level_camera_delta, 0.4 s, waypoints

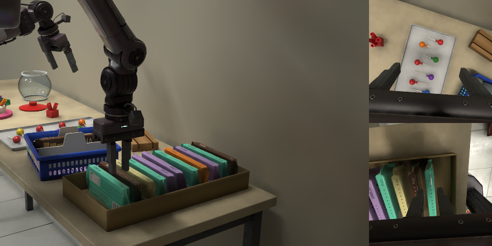R -137 439 1100, 0 100 0, -80 0 -61, 24. L -409 323 1731, 29 93 24, 74 -6 -67, 110. Base. Camera 564, 1 28 96, 100 -4 0

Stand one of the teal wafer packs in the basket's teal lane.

R500536500500501500500 L500500500 B500500500
